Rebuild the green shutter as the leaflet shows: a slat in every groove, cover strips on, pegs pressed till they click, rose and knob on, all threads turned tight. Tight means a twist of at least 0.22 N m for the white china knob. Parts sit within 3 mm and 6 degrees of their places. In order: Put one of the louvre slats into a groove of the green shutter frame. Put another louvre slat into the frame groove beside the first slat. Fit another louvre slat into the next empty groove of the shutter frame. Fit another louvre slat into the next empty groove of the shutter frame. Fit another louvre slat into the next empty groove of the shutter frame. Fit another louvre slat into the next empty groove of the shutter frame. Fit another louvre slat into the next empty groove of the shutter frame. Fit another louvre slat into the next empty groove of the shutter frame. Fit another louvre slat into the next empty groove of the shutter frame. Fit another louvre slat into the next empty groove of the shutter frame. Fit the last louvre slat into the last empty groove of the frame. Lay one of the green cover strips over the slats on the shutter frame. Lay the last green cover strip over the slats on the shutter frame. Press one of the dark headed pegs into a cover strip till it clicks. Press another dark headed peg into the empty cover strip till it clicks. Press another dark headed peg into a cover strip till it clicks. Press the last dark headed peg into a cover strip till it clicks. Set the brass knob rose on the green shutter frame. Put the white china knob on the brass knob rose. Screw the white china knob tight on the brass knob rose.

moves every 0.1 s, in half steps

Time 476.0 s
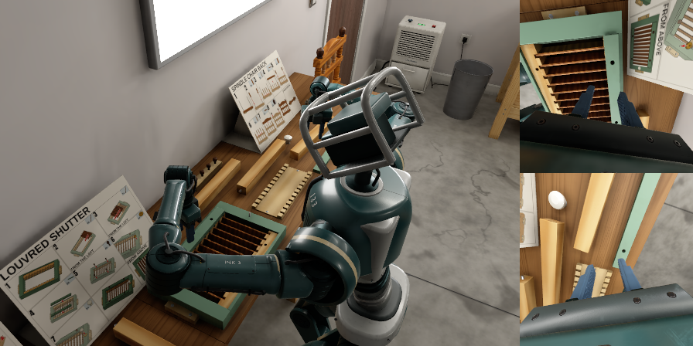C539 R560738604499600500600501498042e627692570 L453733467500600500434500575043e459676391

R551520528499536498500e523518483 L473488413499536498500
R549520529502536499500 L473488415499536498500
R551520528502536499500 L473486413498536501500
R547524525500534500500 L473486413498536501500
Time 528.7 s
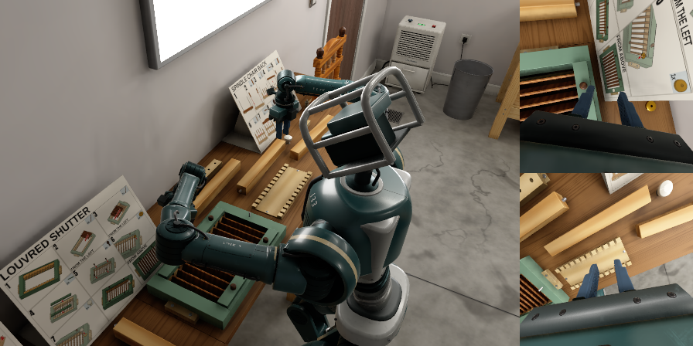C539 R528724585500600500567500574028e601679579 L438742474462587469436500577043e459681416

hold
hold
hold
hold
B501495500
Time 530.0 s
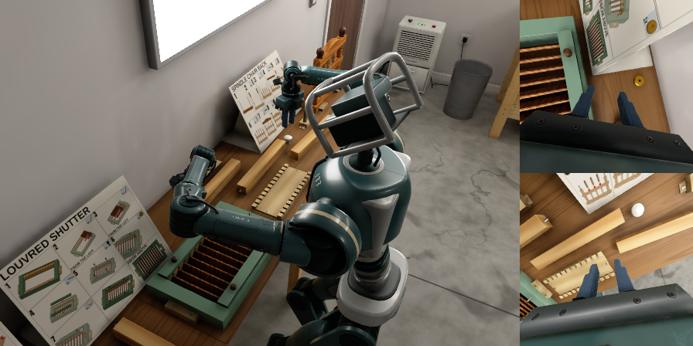C539 R534724605500600500568500573028e608679598 L443742495462587469437500578043e463681437

hold
hold
hold
hold
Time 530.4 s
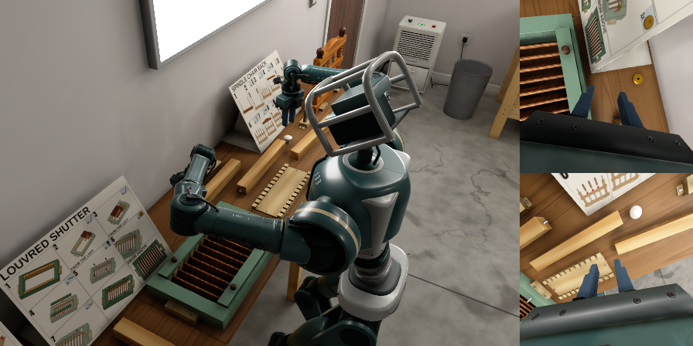C539 R534723605500600500568500573028e608679599 L443742495462587469437500578043e463681438

hold
hold
hold
L480510510
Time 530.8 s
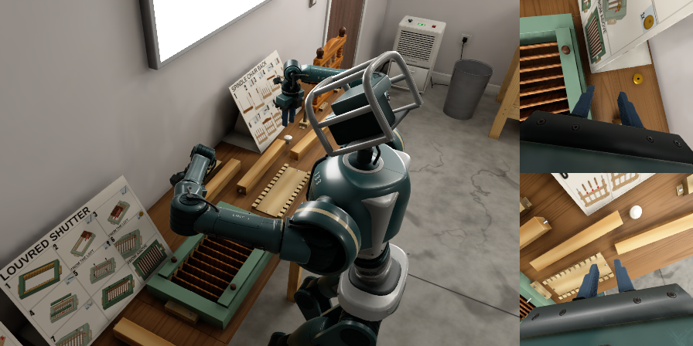C539 R534724605500600500568500573028e608679599 L443742496462587469437500578043e463681438

L459522521
L445530529
L438532532
L433534532500500500500
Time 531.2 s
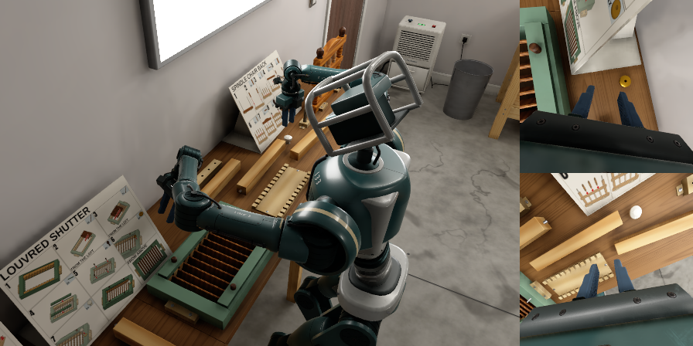C539 R534724605500600500568500573028e608679599 L432747501462587469437500578043e464685445

L436534533
L447528528
L461520520
L480510510
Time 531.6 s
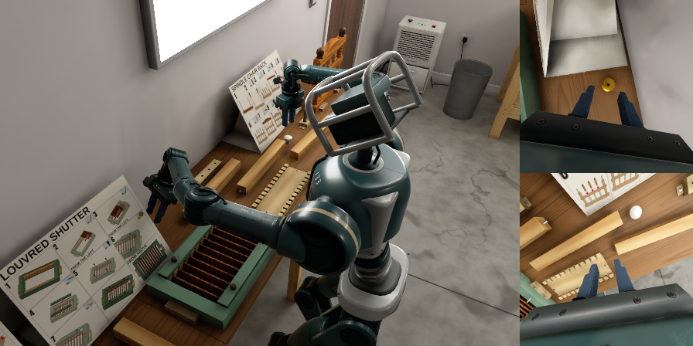C539 R534724605500600500568500573028e608679599 L420754507463588469437500577043e468691455

L493502504
hold
hold
L494514497
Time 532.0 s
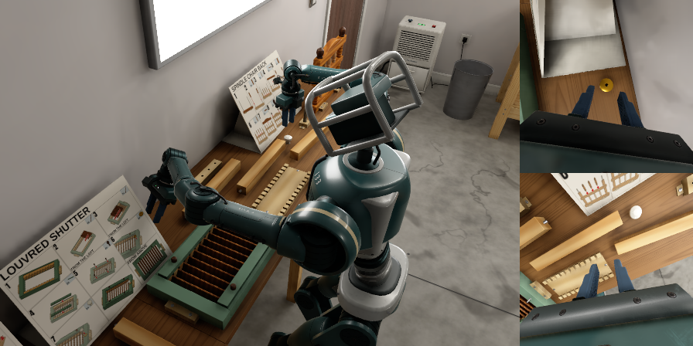C539 R534724605500600500568500573028e608679599 L420754507462587470437500578043e469691456

L486528491
L484536490
L484534490
L488528490
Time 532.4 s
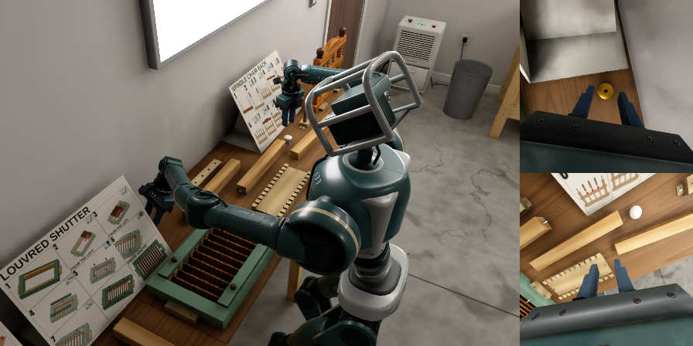C539 R534724605500600500568500573028e608679599 L416762505462587469437500578043e469695456

L491522491
L490520494
L492520493
L495512496
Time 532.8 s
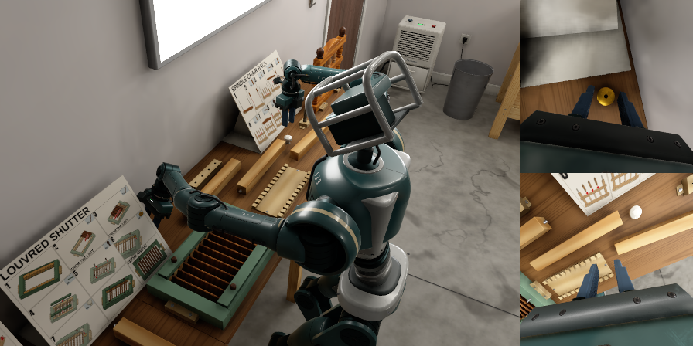C539 R534724605500600500568500573028e608679599 L414766504462588470437500578043e470698456

hold
hold
L500500500500500500460
L500500500500500500460
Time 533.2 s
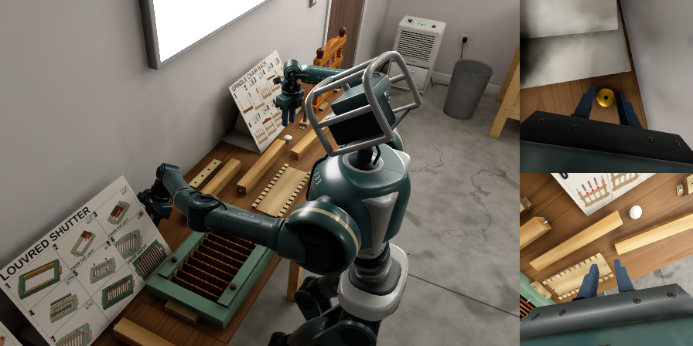C539 R534724605500600500568500573028e608679599 L414766503462588470437500578034e469698456

L500500500500500500461
hold
hold
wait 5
L501476502
